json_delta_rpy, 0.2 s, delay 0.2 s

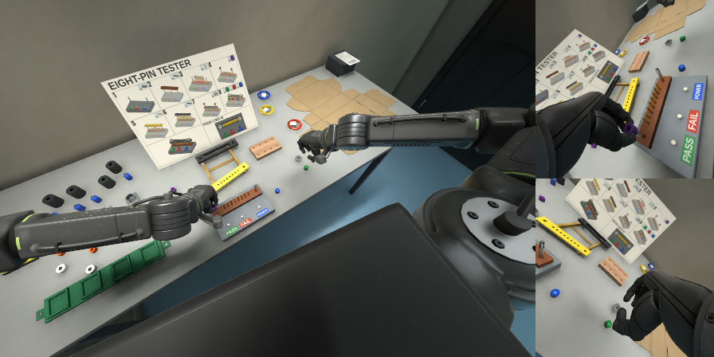R 413 -296 937, 0 0 -100, 98 19 0, 5, tips 15 27 90, 15 53 92, 5 37 62, -8 34 56, -18 33 50. L 379 30 911, -2 -2 -100, -90 44 1, 8, tips 12 -27 105, 20 -50 106, 5 -47 105, -8 -35 47, -18 -35 43. Base. Camera 115 -29 1434, 47 -21 -86, -40 -92 0

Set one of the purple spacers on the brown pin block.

{"left": {"position": {"x": 0.5, "y": 0.3, "z": -2.7}, "grip": 0.00}}
